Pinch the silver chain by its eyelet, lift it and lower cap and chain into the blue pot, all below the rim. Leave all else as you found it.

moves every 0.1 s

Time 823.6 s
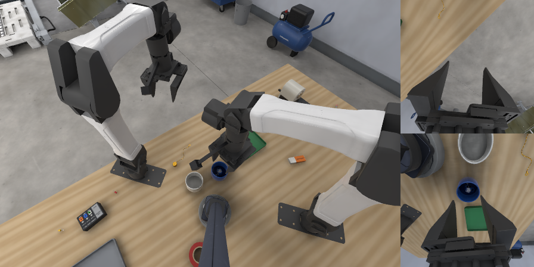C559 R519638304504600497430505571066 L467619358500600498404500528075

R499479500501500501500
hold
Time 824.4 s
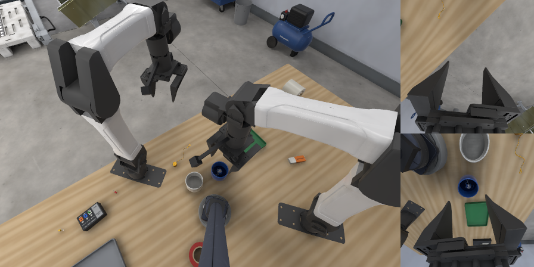C559 R519634304504600497430505571075 L467619358500600498404500528075

hold
hold
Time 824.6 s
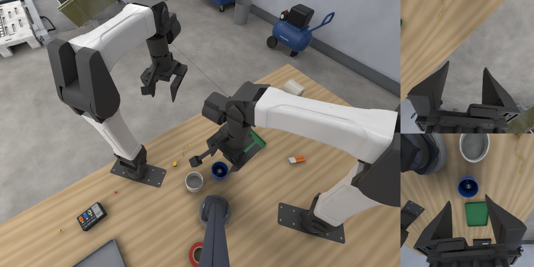C559 R519634304504600497430505571075 L467619358500600498404500528075

done
